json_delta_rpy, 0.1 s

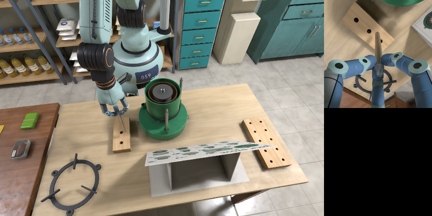R 353 -262 238, 0 -1 -100, 98 -18 0, 8, tips 0 -11 145, 12 7 146, -9 5 146. Base. Camera 778 -304 766, -52 30 -80, 51 86 -1

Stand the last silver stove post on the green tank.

{"arm": {"position": {"x": -7.5, "y": 12.0, "z": 2.5}, "rotation": {"roll": -0.1, "pitch": 0.0, "yaw": 4.2}, "grip": 0.00}}
